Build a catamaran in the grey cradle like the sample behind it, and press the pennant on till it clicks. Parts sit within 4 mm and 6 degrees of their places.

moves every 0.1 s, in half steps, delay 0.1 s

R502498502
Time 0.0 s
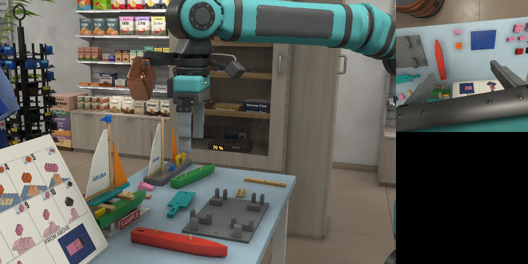C511 R496542457500600500480500402110

R502498502 E509510
E529534
E553562
E567579
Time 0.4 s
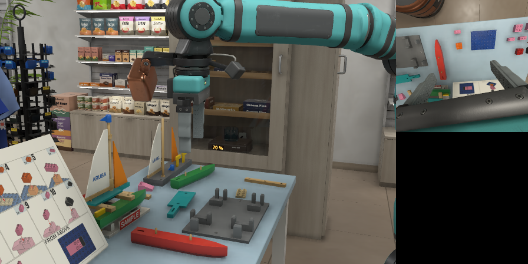C511 R496542457500600500480500402110

E562573
E541548
hold
hold
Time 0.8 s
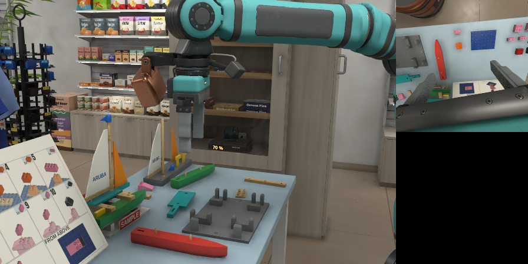C511 R496542457500600500480500402110

hold
hold
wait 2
R502506508
R503518516500500502500
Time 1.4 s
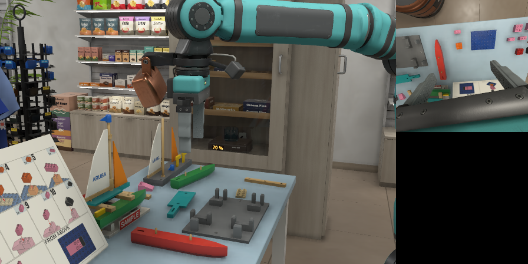C511 R496542457500600500480500402110

R502538530502502508500
R499558543503504516500
R494582560507508531500
R492598572511510547460
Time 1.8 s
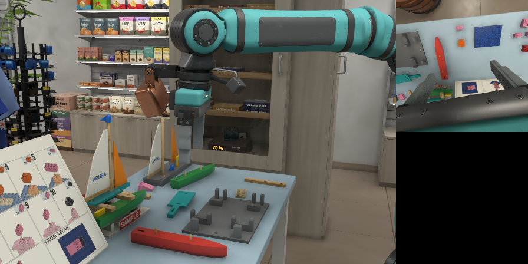C511 R494555466488599503477500403110

R490608581515512556460
R490610583516512560460
R488610583518514561480
R490608583519514559500
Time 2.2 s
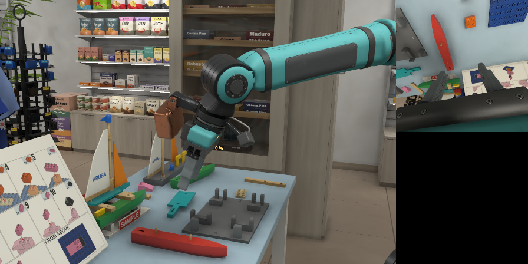C511 R492572478459590513470501405062

R489602577518512554500
R488598569517508546500
R489590554511506533500
R488582539506502520500
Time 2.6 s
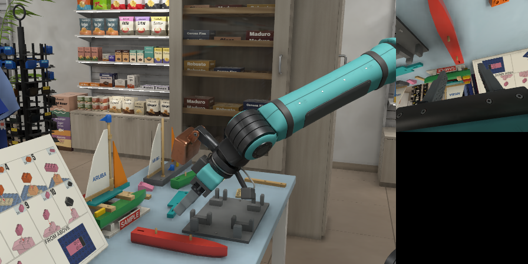C511 R490590491437573525464500407062

R488562525
R489540515
R495520506
hold
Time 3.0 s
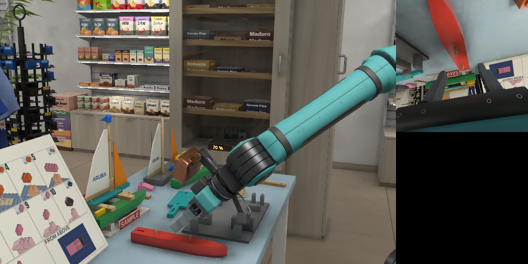C511 R488600494434571526464500407062

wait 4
R501496502
R504494502
hold
hold
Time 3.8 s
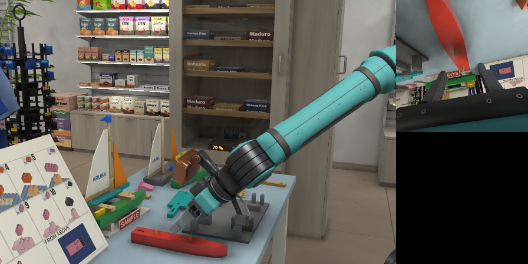C511 R488600494434571526464500407062

hold
hold
R495512504
R490526507
R483544510
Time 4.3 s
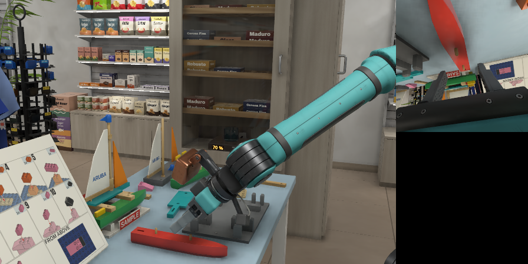C511 R487601495434571526464500407062

R480550510
R481550508
R484544509
R492526506
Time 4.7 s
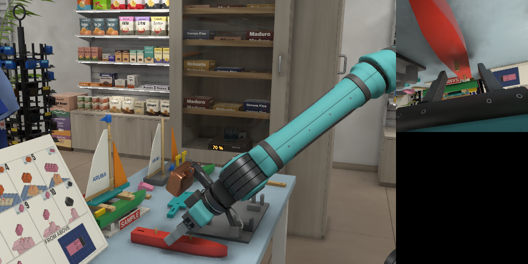C511 R483611496434571526464500407062

R497512502
R501500502
hold
R501496502500502500460
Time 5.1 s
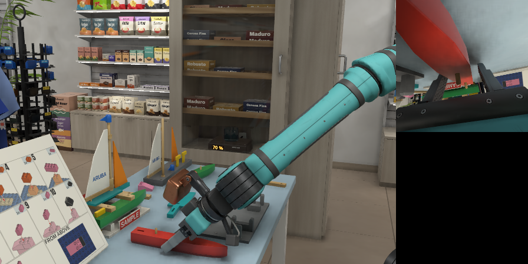C511 R483612497434571526464500407062

R501498502500502500460
R501498502500500500460
R503498500500500500460
hold
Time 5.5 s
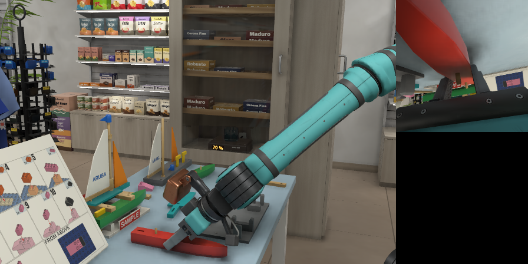C511 R483612497434571526463500407035

hold
R501496502
R501488502
R501476502
R503464500
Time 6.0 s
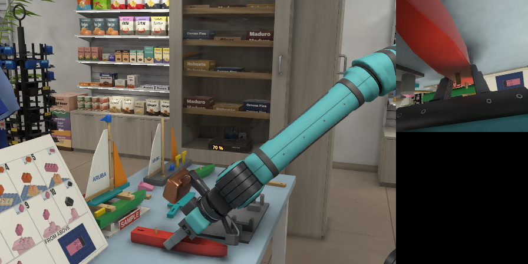C511 R483611497435571526463500407035

R503458500
R503460500
R501466502
R500476500
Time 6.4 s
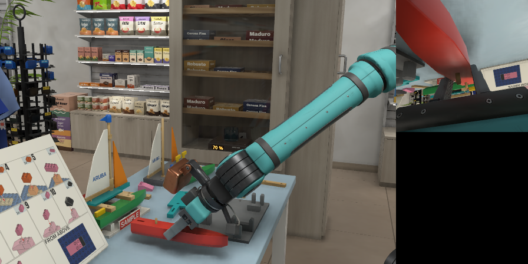C511 R483604497435571526463500407035

hold
hold
hold
R504484502
R505470506500498500500
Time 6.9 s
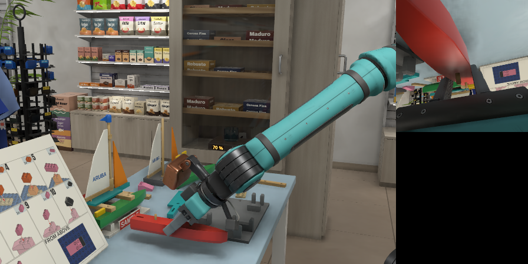C511 R483603497435571526463500407035

R509452519500490500500
R514442529500480500500
R516444533500470500500
R516454532499466503500
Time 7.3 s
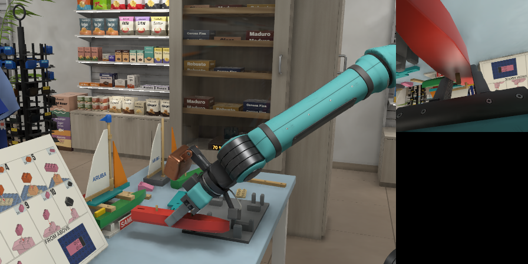C511 R484594500433571519473500404035

R513468527499468503500
R513476525501470502500
R510480522500472500500
R511484522500474500500
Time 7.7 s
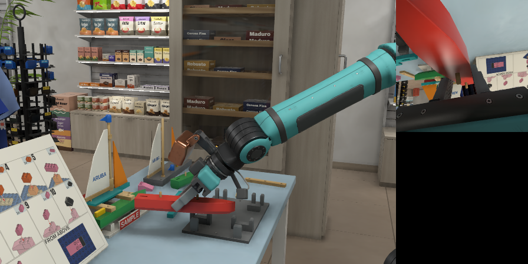C511 R486590505430571507490500401035

R511488519500476500500
R512488519500476500500
R511490520500478500500
R511490520500478500500
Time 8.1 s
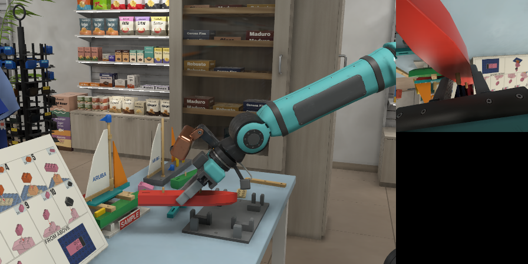C511 R488588509430571495506500400035

R512492520500476500500
R514492522500474500500
R515494524500470500500
R516494529500466502500
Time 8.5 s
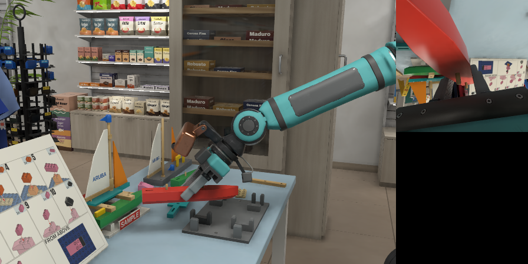C511 R490588512431571486520500402035

R519494533500460502500
R523494539500454500500
R526496546500446500500
R532498554500438500500
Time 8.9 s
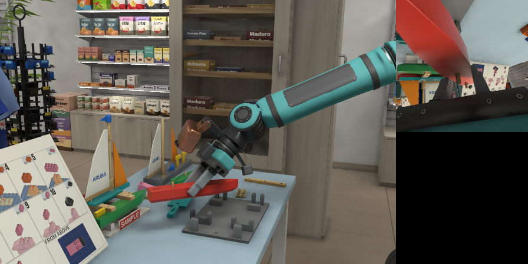C511 R494587519438571467547500412035

R535502560500434500500
R538504562500432500500
R540512565500430500500
R541522567500432500500
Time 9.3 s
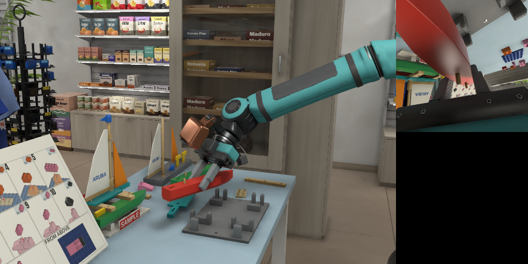C511 R500588530456571445579501438035

R540540566501442498500
R534554560500456497500
R525554540500472497500
R513544520
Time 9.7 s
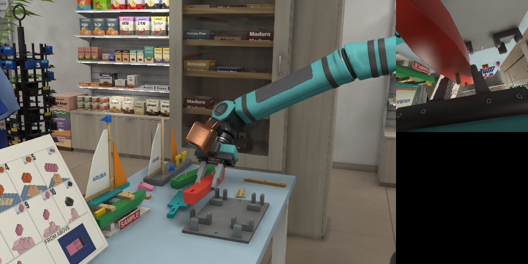C511 R506596541474570434593500464035

R506526505
hold
hold
hold
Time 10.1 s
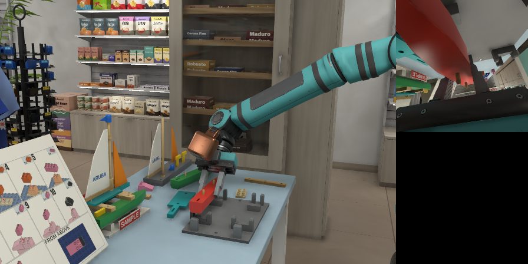C511 R506600541476571434594500466035

hold
hold
R501498497
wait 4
R502500499
R501502497
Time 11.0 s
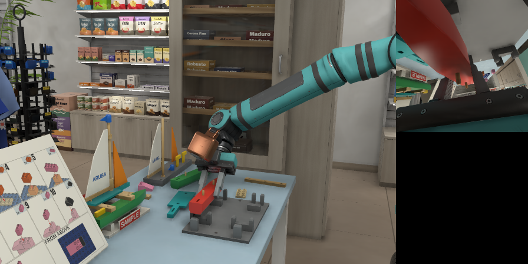C511 R506600541476571434594500466035

R501506497
R502508499
R502510499
R502510499
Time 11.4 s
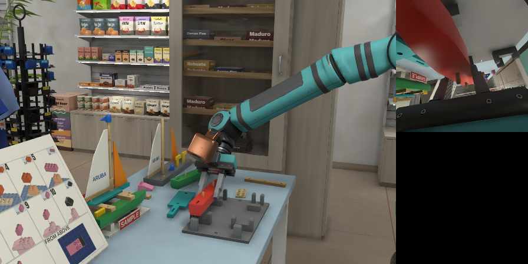C511 R506601541476571434594500466035

R502510499
R502510499
R502510499
R502510499
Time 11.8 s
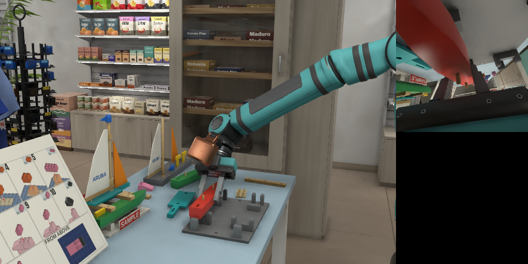C511 R506604541476571434594500465035

R502510499
R503510501
hold
R502502499
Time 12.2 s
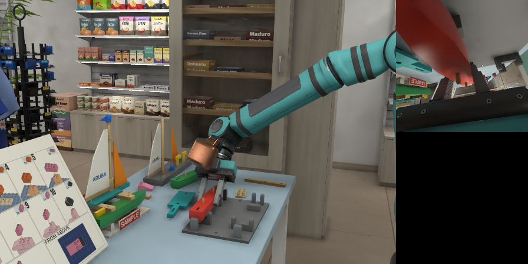C511 R506606541476571434594500466035

R502500499
hold
hold
R502498499500500500517
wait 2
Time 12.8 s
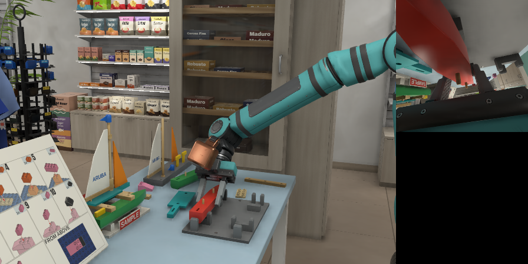C511 R506606541476571434594500466052

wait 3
R504486502
R506472508
R509448520
R509430535
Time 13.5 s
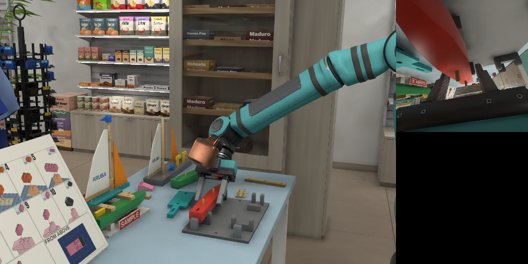C511 R507602543476571434594500466052

R504416563503504501500
R498416592503508501500
R492436618504512499500
R488462634503514498510
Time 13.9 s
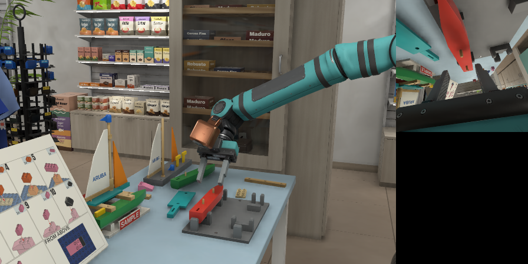C511 R507588557473572436592500462052

R487486642505514496500
R486502645506516498500
R488510647506516498500
R488514647504516499500
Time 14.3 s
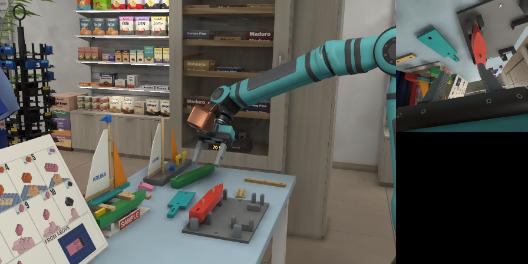C511 R504587580469574440589500454062

R487516648504516499500
R488516645506516497500
R488514646506516497500
R489516637504514499500
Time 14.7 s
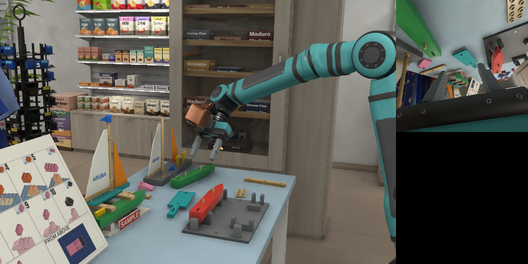C511 R502590606465575445584500446062

R486530611
R487544574503506500500
R487546533
R491536508
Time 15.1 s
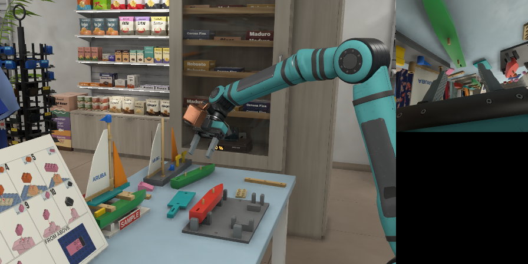C511 R499596625462576448581500442062

R495520496
hold
hold
hold
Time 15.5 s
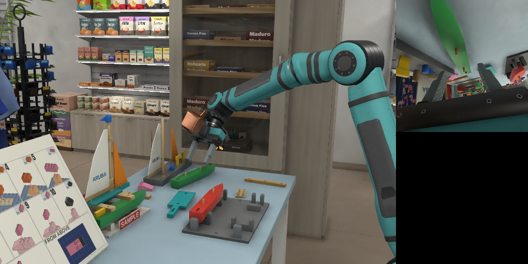C511 R499599625462577448581500441062

R497512492
R492528488
R489544482
R487552481
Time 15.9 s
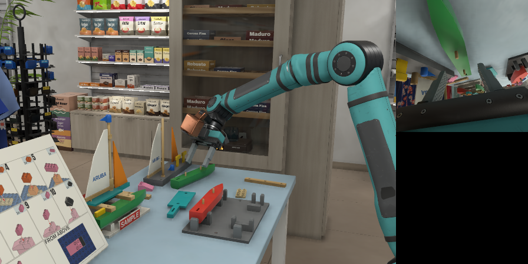C511 R497604624462577448581501441062

R489552480
R490544481500498500500
R493526486
R498510493
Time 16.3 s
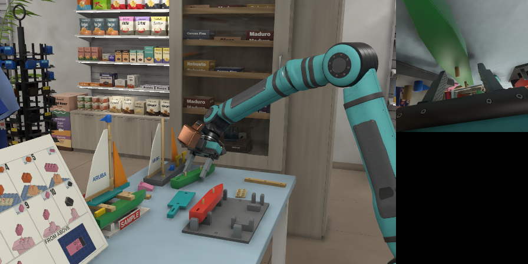C511 R495613620463576448581500442062

hold
R501498498500500500460
R501498498500500500460
R501498498500500500460
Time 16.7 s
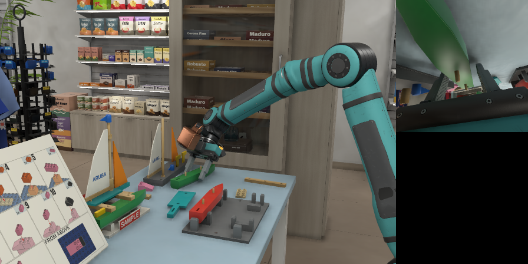C511 R495613620463576448581500442035

R501496498500500500464
R501494498
R501486498
R501476498
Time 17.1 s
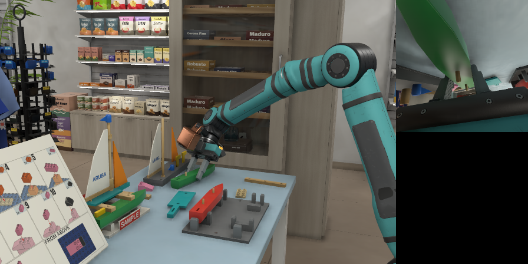C511 R495612620463576447581500442035

R501464498
R501458498
R501458498
R501466498
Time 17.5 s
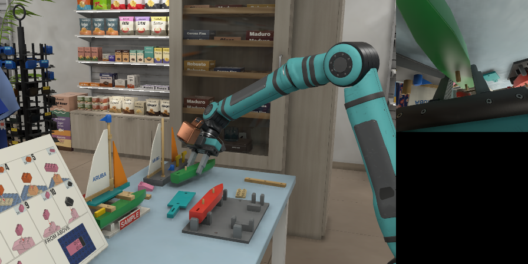C511 R495605620463576448581500442035

R501476498
hold
hold
hold
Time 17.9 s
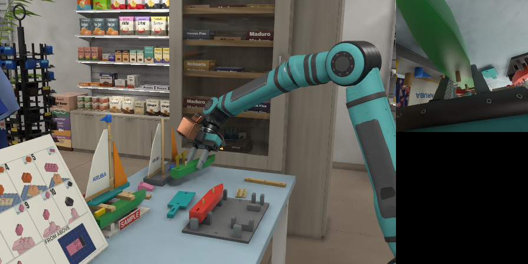C511 R495604620463576447581500442035

R502486494
R506474487
R517464462
R530462433502498501500
R543464399500494500500
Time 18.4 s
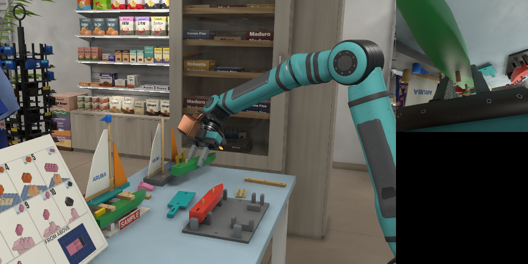C511 R497600617463576447581500442035

R552466378500490500500
R556470365500488500500
R560472362500486500500
R561474362500484500500
